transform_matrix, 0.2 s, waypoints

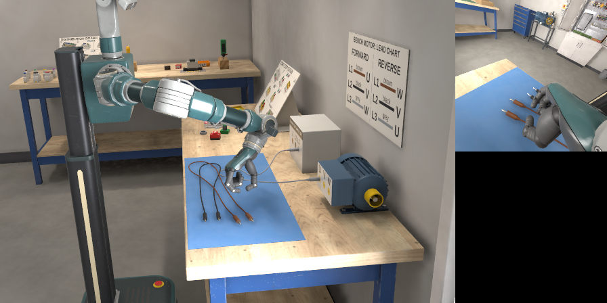R 452 -423 888, 9 -33 -94, -95 -30 1, 8, tips 17 31 106, 18 63 108, 6 44 74, -10 40 66, -22 39 59. Base. Camera 300 -1788 1502, 8 94 -33, 99 -9 -4
matrix: 0.285 -0.954 0.092 0.452 -0.897 -0.299 -0.326 -0.423 0.339 0.010 -0.941 0.888; gripper: 0.008; thumb: 0.017 0.031 0.106; index: 0.018 0.063 0.108; middle: 0.006 0.044 0.074; ring: -0.010 0.040 0.066; little: -0.022 0.039 0.059
base: 0.000 0.000 0.000

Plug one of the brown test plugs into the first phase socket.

matrix: 0.253 -0.964 0.080 0.450 -0.907 -0.265 -0.329 -0.426 0.338 0.011 -0.941 0.876; thumb: 0.018 0.031 0.106; little: -0.021 0.039 0.058
